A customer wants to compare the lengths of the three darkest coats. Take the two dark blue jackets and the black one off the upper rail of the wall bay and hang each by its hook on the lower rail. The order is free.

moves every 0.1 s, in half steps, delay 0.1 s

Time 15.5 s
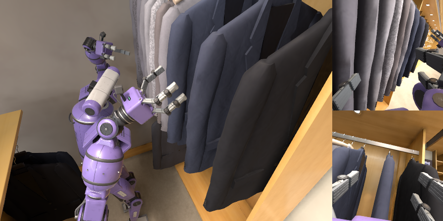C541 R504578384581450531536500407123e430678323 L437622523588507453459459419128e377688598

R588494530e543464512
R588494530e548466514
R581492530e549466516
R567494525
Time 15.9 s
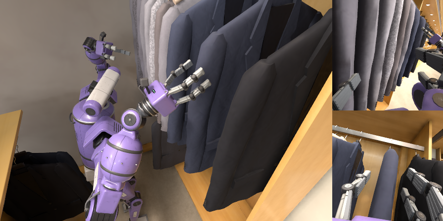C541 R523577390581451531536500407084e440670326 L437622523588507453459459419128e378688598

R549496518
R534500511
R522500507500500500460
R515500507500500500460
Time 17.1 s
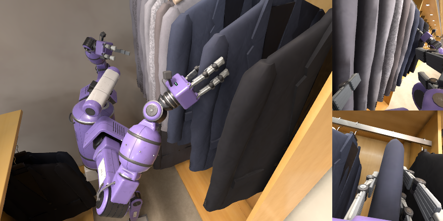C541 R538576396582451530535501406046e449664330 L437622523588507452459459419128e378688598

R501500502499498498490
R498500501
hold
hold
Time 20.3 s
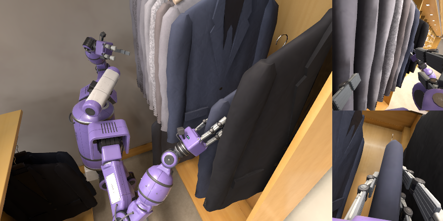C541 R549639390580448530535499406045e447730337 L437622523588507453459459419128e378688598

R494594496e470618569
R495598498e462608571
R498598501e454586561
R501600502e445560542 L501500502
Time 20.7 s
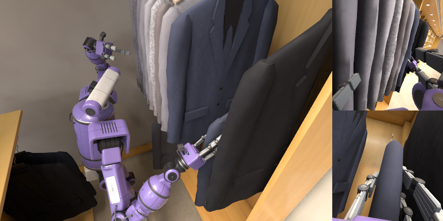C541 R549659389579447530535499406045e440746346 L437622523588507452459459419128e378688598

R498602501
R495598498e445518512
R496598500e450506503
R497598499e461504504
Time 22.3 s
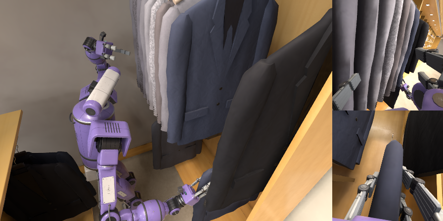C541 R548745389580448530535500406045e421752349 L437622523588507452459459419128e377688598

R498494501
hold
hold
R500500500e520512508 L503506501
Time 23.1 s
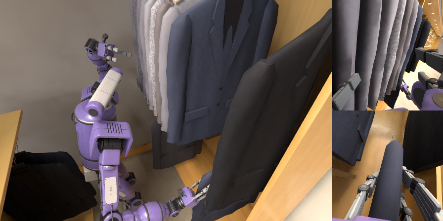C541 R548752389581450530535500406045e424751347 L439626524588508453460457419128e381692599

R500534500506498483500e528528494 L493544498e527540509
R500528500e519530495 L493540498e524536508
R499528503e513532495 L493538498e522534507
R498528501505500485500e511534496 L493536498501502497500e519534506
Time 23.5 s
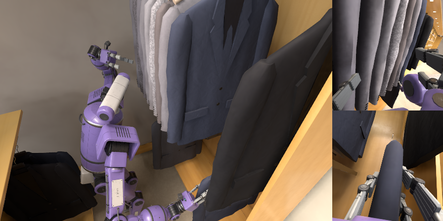C541 R548763389580448530536500407045e429756344 L440637524588509453461457419128e387701602

R500528500e515538499 L491538499e519534506
R503522501506500481500e515538499 L490536497501500497500e517530505
R503516501506500483500e510536498 L490528497e512524504
R501504502507500485500e505526496 L490516497e510514503
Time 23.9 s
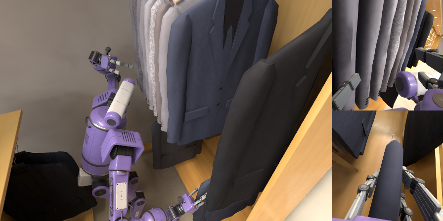C541 R548772389579446530535500407045e433763342 L438647524588508453460458419128e392710603

R501492502e504514499 L491504499
R500490500506500483500e501510504
R500494500506500481500e503514509 L500500500499500498500
Re499514509
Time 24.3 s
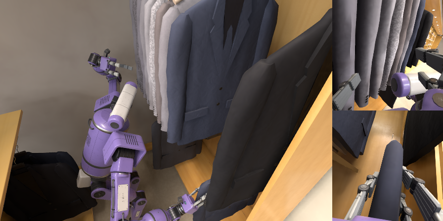C541 R548772389578445530536500407045e434764341 L437648523588507453460458419128e392710603

hold
R498498501
R496506506503500484500 L496500501
R494524513500500483500
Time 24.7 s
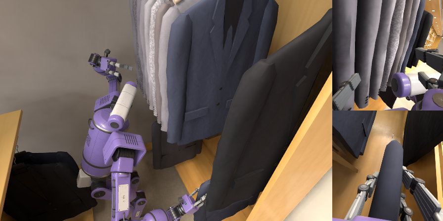C541 R548773390578445530536500407045e434764341 L437648523588507453459458419128e392710603

R493548522495500487500
R489566529493500492500
R485580533490500491500
R481588537489498487500
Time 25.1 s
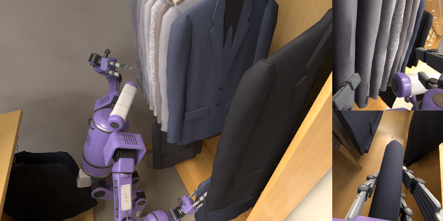C541 R547784394576444534536493407045e436770345 L437648523588507453459458419128e392710603

R484588542486498484500
R484586544484500485500
R480582546483502487500
R476574549482502485500
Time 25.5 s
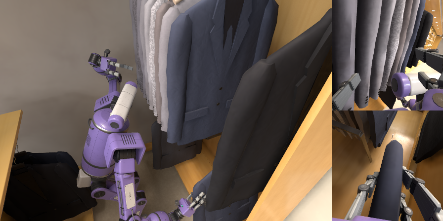C541 R543805403572445543538479410045e441781354 L437648523588507453459458419128e392710603

R473570555481502483500e519526534
R475558558482502481500e531518527
R480540561489500481500e526516531 L498500501
R482518568495498481500e514516538
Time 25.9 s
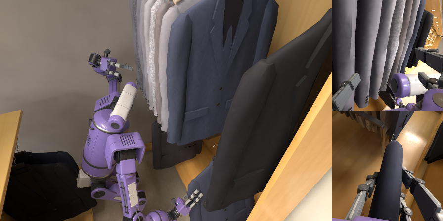C541 R537822414572452550535464414045e445787360 L437648523588507453459458419128e392710603

R483502575e504520539
R482494579e495518538
R479490582505500485500e497516537
R476488586510498486500e507514536
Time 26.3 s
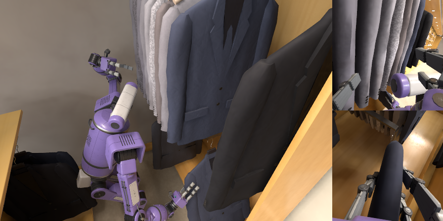C541 R533825430571452551535460415045e444791366 L437648523588507453459458419128e392710603

R474486591514498486500e507520542
R472482591516498486500e499524549
R471482594514498486500e491524557
R471482594514498486500e490524559
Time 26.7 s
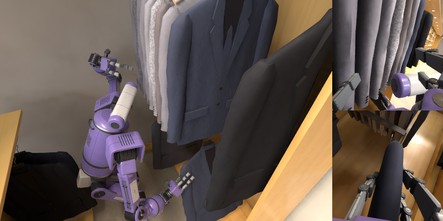C541 R527824449572450547535468412045e442797374 L437648523588507453459458419128e392710603

R470484592515498488500e490522561
R470484592516500490500e491520563
R471482594514500491500e493518567
R471482594515500488500e495518572
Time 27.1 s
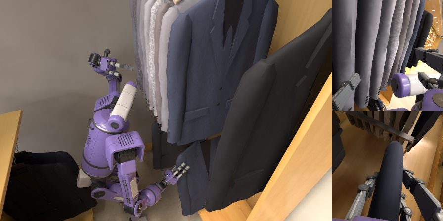C541 R521821469573447543535476410045e438803387 L437648523588507453459458419128e392710603

R471482594517500487500e500516577
R472482591517500489500e503512578
R470482592516500492500e500506577
R470484592514500493500e501504578
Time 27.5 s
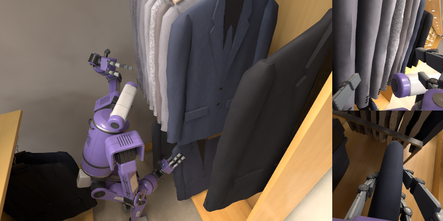C541 R514819490575444537535485407045e435808404 L437648523588507453459458419128e392710603

R470482592516500492500e505500583
R472482591516500490500e510496586
R473482584516498490500e515492582
R476484568514498491500e525490561
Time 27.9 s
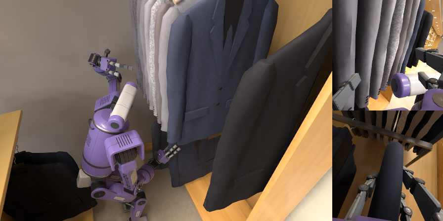C541 R506816512576443530534496406045e433809427 L437648523588507453459458419128e392710603

R476480545510500492500e522490532
R473476520e512492510
R470470500507500485500e501494491
R465472487e497496486
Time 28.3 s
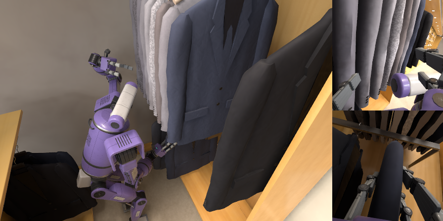C541 R501814521579446530535499406045e431808431 L437648523588507453459458419128e392710603

R463480486e497494486
R464492488506502487500e496494489
R471504489e500494496
R478518491e510496505
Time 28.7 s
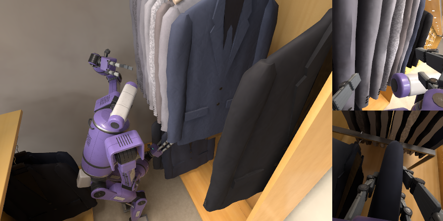C541 R494811518578444529535500406045e426808427 L437648523588507453459458419128e392710603

R485526493507502485490e523496515
R487530494507502485500e527496520
R490528495506502487500e523494517
R493516498503500490500e516494509
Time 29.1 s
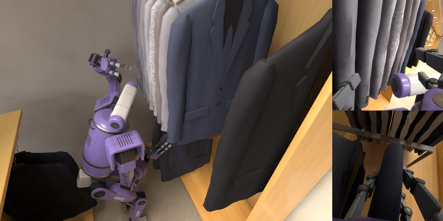C541 R490818517579446529535500406045e425808428 L437648523588507453459458419128e392710603

R497504497504500492500e511492502
R499502496e513494500
Re510498498
Re510498498
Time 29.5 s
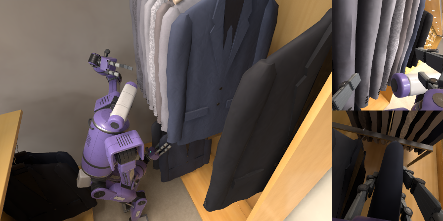C541 R489819517579446529535500406046e426808429 L437648523588507453459458419128e392710603

Re508496499
Re508496499
Re508496499
Re510496498
Re510496498
Re510496498
Re510496498
R497504497499502503530e510496498
Re510496498
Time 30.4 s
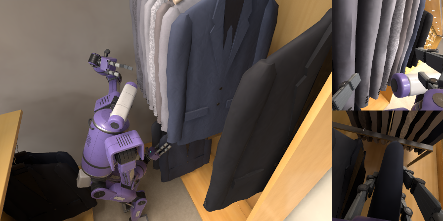C541 R489819517579447529535500406046e426808429 L437648523588507453459458419128e392710603

R499506496501500497500
R499506498
hold
hold
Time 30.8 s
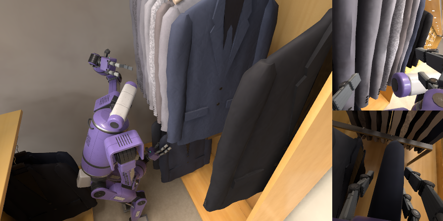C541 R489820516580447529534500406077e427807428 L437648523588507453459458419128e392711603

R499496498
R492486496
R483470495
R471450491499500503500
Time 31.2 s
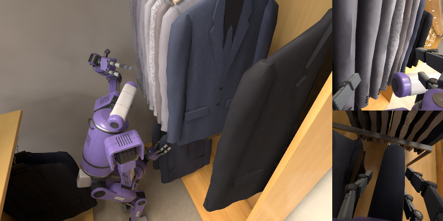C541 R488818516580447529534500406076e426807427 L437648523588507453459458419128e392710603

R464434488499498503500
R457422486499498503500
R461422480499498503500
R477432472499498503500
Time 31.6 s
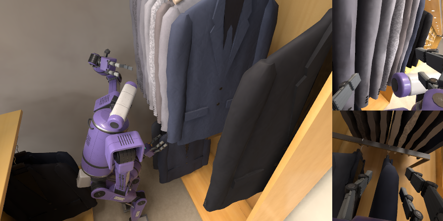C541 R480802513581450530535500406076e417806418 L437648523588507453459458419128e392711603

R501448461498498505500
R528466447496496508500
R550478433495496510503
R568484418495496510500e496482420
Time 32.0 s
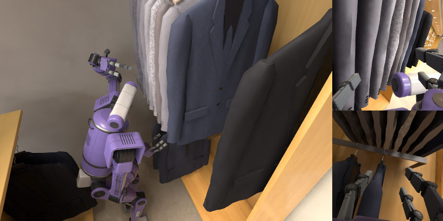C541 R482793503583455534537500407076e411803405 L437648523588507453459458419128e393711603

R576486410494496513504e499478417
R579486407493496515500e504474418
R581484406495496515505e505470421
R581486406495496515500
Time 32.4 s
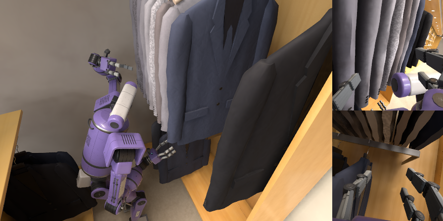C541 R499789484586466539541499409081e411798387 L437648523588507453459458419128e392711603

R581486406493496515500
R578482405493496515500
R574476405493496515500
R571472408492496518503
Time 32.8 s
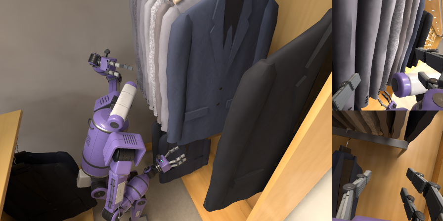C541 R517785464587478544545499411081e413791371 L437648523588507453459458419128e392711603

R565470410492494518500e501464451
R556466414491494516500e549436407
R554462414491494516500e582402380
R555456412490494519500
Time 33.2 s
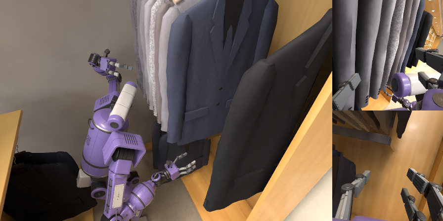C541 R530778445586493550551499414084e416780356 L437648523588507453459458419128e392711603

R554450408488492519500
R551442407488492519500
R547436408488492519500
R544430411488492519500
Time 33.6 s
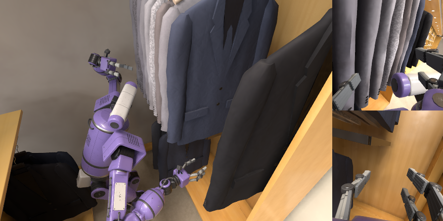C541 R542766425581510557557500418084e433746333 L437648523588507453459458419128e392711603

R543428414488492519500
R538422422489492517500
R534416430490494514500
R530412442491496512500
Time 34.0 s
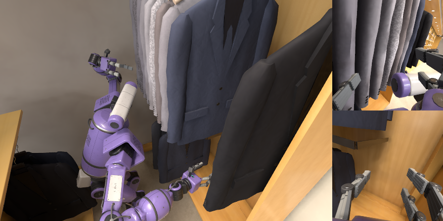C541 R550749408574528562564502423084e435713327 L437648523588507453459458419128e392711603

R525406452493496511500e497422510
R519400463493498509500e493442509
R516396473493500505500e494466507
R510392486494502502500e497486503
